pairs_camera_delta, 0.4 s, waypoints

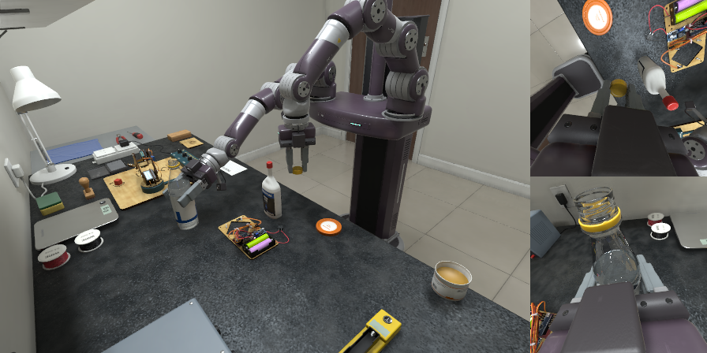R -251 59 815, -58 68 -46, -76 -26 59, 64. L 92 -27 832, 7 88 47, -100 9 -2, 30. Camera 1286, -7 -88 -47

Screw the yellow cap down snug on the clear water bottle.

R: position x=-7 y=-79 z=-42 rotation rx=+0.1 ry=+0.1 rz=-0.1 grip=-17 | L: position x=-6 y=-78 z=-42 grip=-16
